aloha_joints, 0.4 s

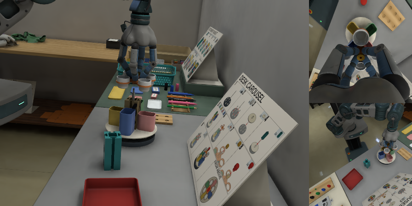R joints 50 -94 43 51 0 85 40, 522 217 230, 0 0 -100, 100 8 0, 16, tips 0 -17 157, 18 0 157, 0 18 157, -17 0 157. Torso joints 581. Camera 808 -699 470, -22 92 -33, 96 26 8
[0.881, -1.649, 0.758, 0.894, -0.008, 1.486, 0.697, 0.10, 0.000, -0.017, 0.157, 0.018, 0.000, 0.157, 0.000, 0.018, 0.157, -0.017, 0.000, 0.157, 0.581]

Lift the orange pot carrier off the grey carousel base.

[0.870, -1.447, 0.792, 0.868, -0.029, 1.479, 0.253, 0.01, 0.000, -0.004, 0.150, 0.000, 0.000, 0.146, 0.000, -0.004, 0.145, 0.003, 0.000, 0.146, 0.582]
